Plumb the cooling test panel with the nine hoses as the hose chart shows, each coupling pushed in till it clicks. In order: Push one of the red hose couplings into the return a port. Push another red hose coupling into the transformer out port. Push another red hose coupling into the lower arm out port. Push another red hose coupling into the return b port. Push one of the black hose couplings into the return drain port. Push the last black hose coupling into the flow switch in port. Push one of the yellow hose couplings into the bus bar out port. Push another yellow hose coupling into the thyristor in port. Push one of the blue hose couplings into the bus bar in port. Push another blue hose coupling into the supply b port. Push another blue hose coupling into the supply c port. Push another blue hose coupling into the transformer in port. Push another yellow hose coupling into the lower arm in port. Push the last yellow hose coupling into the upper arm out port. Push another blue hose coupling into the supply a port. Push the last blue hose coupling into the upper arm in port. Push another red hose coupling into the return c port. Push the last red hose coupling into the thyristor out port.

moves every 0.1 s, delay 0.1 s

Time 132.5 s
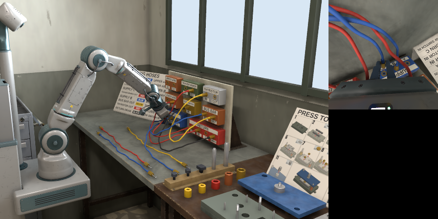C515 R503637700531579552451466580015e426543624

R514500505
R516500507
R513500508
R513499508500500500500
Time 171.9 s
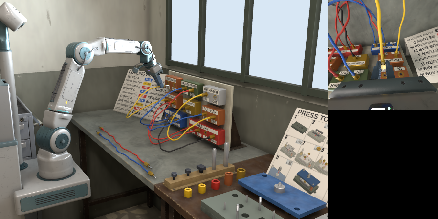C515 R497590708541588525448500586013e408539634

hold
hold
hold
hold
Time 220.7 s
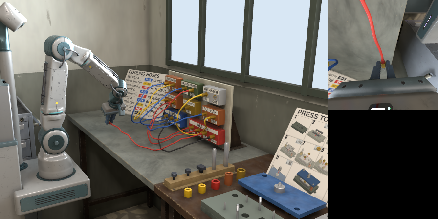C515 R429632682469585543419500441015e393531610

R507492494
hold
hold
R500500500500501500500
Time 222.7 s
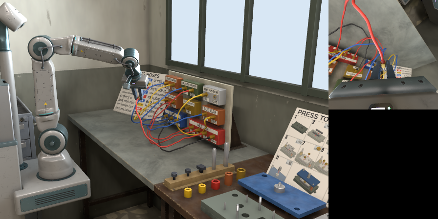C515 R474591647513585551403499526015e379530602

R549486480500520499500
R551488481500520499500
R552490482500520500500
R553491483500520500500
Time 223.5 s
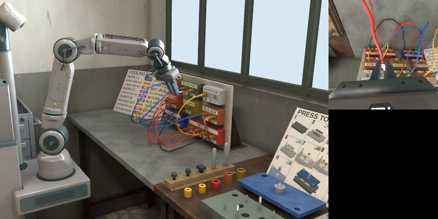C515 R516582631539585536433499574015e403533605

R548501492500515500500
R542508500499510499500
R535514508499506499500
R529517513
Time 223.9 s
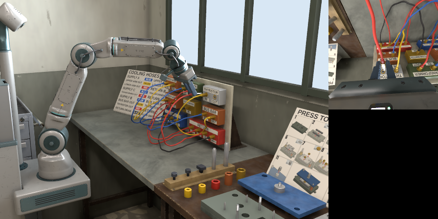C515 R535583629545585528447500585015e419538608

R524518513
R514512508
hold
R500499501
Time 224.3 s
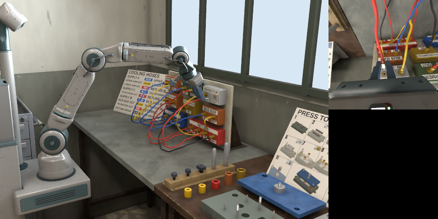C515 R543589633545585527449500586015e429543611

hold
hold
hold
hold
R507499502
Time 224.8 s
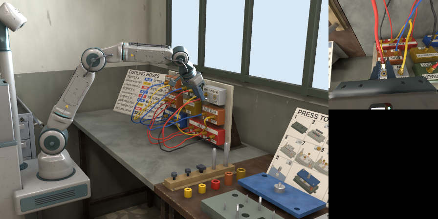C515 R543589634545585527448500586015e429543611

R513498505
R516499507
R513499508
R512499508
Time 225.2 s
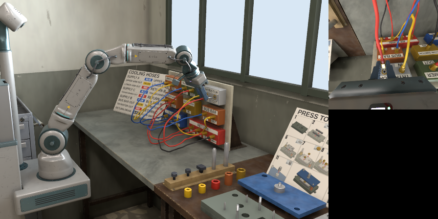C515 R547589635545585527448500586015e433545612

R513500508
R515500508
R516500510
R517500510501500499500
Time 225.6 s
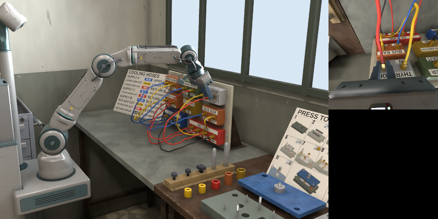C515 R552588638545585527448500586015e439550614

R517500510
R514500508
R508500504
R504500502
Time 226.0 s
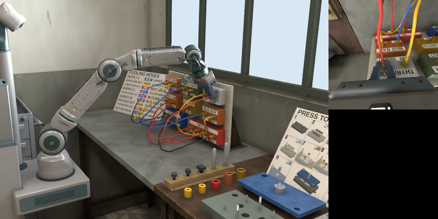C515 R556589641544586527448499586015e445554615

R499500499
R498500498
hold
hold
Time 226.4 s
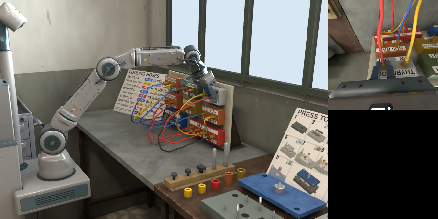C515 R556589641546585528449500586015e442552614

R499499500500500501515
R499499500500500501511
hold
hold
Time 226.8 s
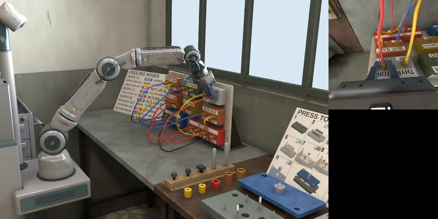C515 R555589641545585528449499586026e443552614

R498498498
R491491494
R483484490
R478479487500500499504
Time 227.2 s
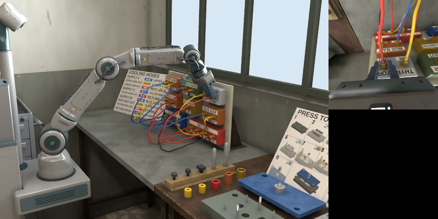C515 R554587640545585528449499586026e441551614

R477478487
R474477486
R472477484500500501507
R469476483
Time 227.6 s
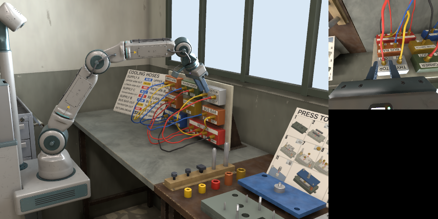C515 R546580635546584528449500586030e431544611

R467476482499500500507
R466476482
R465475482500499500506
R466476482
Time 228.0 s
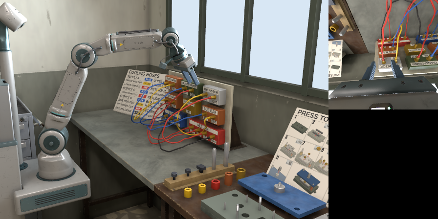C515 R531568627546584527449500586044e418537607

R468477483500500501500
R480485490
R493495496
hold
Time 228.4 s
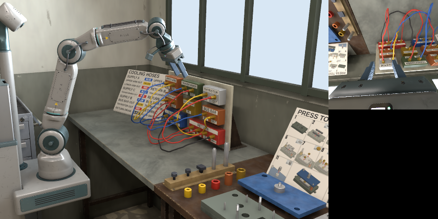C515 R519559620546584528448500586050e407534605

hold
hold
hold
hold
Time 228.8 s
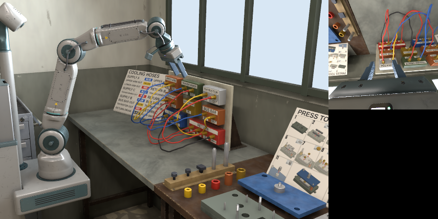C515 R519560620545585528448500586050e407534605

hold
hold
hold
hold
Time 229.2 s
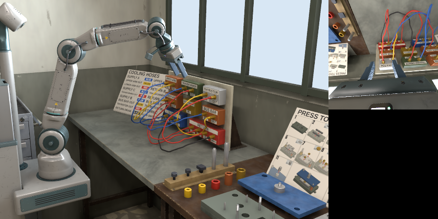C515 R519560620545585528448500586050e407534605

hold
hold
hold
hold
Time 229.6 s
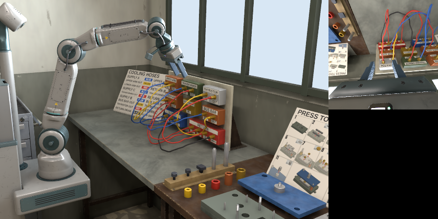C515 R519560620545585528448500586050e407534605

done
